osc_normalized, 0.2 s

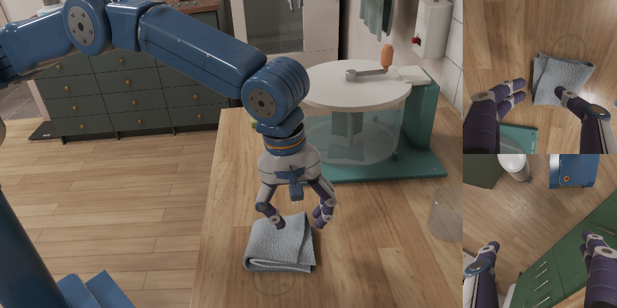R 522 -384 203, 0 0 -100, -1 100 0, 126, tips 0 -75 146, 12 74 147, -12 74 147. L 708 411 74, 7 8 -99, -69 -72 -10, 45, tips 0 32 145, 12 -31 147, -12 -30 147. Camera 1020 59 527, -66 50 -55, 66 74 -13

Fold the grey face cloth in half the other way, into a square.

[0.000, 0.000, 0.000, 0.000, 0.000, 0.000, -1.00, 0.000, 0.000, 0.000, 0.000, 0.000, 0.000, 0.000, 0.000, 0.000, 0.000, 0.001, 0.080, 0.000, 0.000, 0.000, 0.11, 0.000, 0.015, 0.000, 0.000, -0.015, 0.000, 0.000, -0.016, 0.000]
